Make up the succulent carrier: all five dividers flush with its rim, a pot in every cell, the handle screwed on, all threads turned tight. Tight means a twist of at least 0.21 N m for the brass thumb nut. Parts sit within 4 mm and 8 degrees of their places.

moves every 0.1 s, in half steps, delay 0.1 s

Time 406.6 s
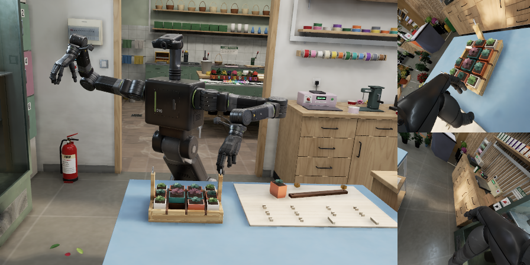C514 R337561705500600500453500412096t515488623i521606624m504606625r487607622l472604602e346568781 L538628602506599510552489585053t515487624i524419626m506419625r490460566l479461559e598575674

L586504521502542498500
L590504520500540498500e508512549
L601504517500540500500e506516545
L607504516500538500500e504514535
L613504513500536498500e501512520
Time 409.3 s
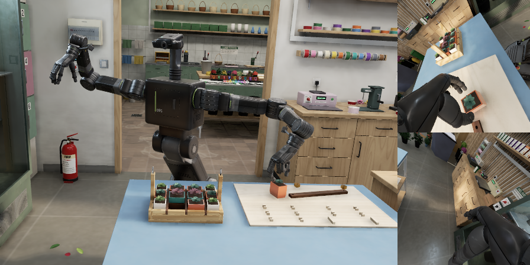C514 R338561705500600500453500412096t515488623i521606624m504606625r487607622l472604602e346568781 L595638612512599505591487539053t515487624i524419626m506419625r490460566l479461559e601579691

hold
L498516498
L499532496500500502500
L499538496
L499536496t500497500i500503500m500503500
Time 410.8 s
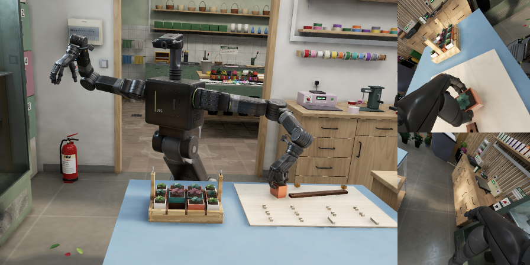C514 R338561705500600500453500412096t515488623i521606624m504606625r487607622l472604602e346568781 L595648612511599505591488539041t515482624i523427625m506426625r490460564l479461558e601581689

Lt500493499r500500497l501500497
L496488499
L496468497r500500497
L488448484502498500500l500499498
L472434464502494500500e499492480
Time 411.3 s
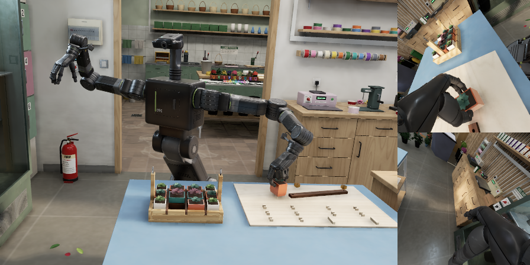C514 R338561705500600500453500412096t515488623i521606624m504606625r487607622l472604602e346568781 L595644612511599505591488539041t515482624i524427625m507426625r490460560l479461554e601580689

L451438439500490500500r500499498e495492459
L438454421500486500500e489494442
L433470411500482498500r500499499l500499499
L431482408500478498500
L429486410500472500500t501493499r499499499
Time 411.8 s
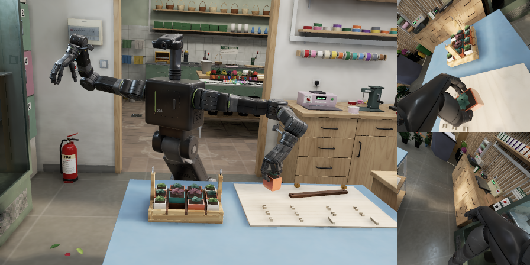C514 R337561705500600500453500412096t515488623i521606624m504606625r487607622l472604602e345568780 L582632594510599507586488550041t515482624i524427625m507426625r490459558l479460552e599578678

L429488412500468500500
L425486414498466500500
L422488421498464500500
L420488431500462500500
L417488439500460500500
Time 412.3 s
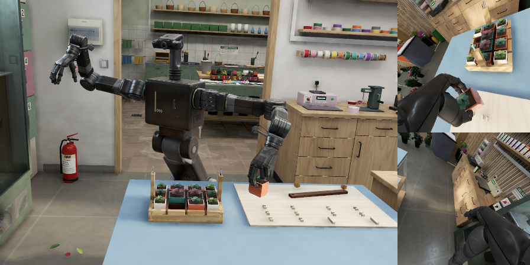C514 R338561705500600500453500412096t515488623i521606624m504606625r487607622l472604602e346568781 L564630572508599510568488572041t515482624i524427625m507426625r490458557l479459552e593575660

L416488447498460500500
L413488454498460500500
L410488462500462500500
L405488469500462500500e462488451
L400488477500462500500e458484448
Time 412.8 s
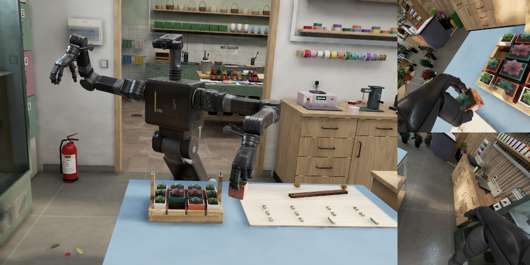C514 R337561705500600500453500412096t515488623i521606624m504606625r487607622l472604602e346568781 L542627560504599512540487591041t515482624i524427625m507426625r490458557l479459552e585574647

L391486482500460500500
L388488489500464500500
L384486495500468500500
L385488499500472500500m500504498r500499500
L387490499500476500500e428484450
